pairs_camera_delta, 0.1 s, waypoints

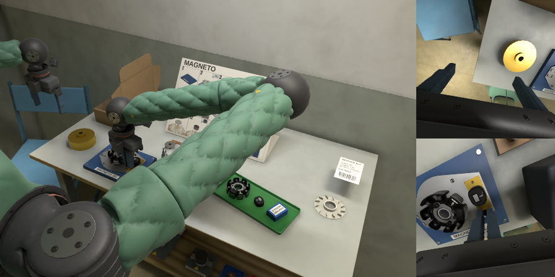R -267 85 1172, -2 80 59, 79 37 -48, 7. L -578 -118 1266, -2 81 59, 90 27 -34, 110. Base. Camera 818, 2 -80 -59

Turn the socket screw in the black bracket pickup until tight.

R: position x=+0 y=-1 z=+0 rotation rx=-0.9 ry=+31.1 rz=+22.9 grip=-7 | L: position x=+0 y=+0 z=+0 rotation rx=+0.1 ry=+0.0 rz=+0.0 | base forward=+0 left=+0 turn_left=+0.0
